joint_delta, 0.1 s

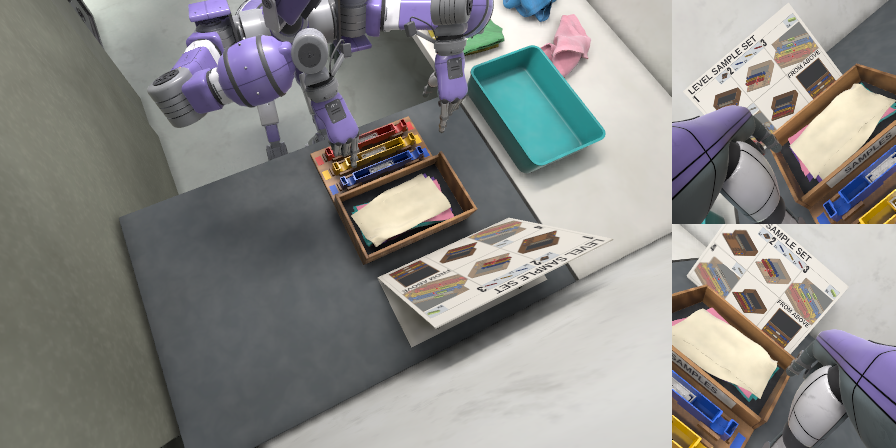R joints 155 23 -77 100 83 -93 64, 523 19 219, 1 0 -100, 97 24 1, 62, tips 15 -6 124, 15 99 126, 7 44 74, -10 40 66. L joints 144 65 -60 114 86 -101 45, 495 265 218, 1 -1 -100, -100 3 -1, 62, tips 15 6 125, 15 -99 125, 6 -43 74, -10 -40 66. Torso joints 211. Base. Camera 918 -153 933, -29 13 -95, 31 95 4

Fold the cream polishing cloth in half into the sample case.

R519517516532532481517499t500500500i500500500r500500499 L520513518521534469514499t500499500i500500500m500500500r500500500
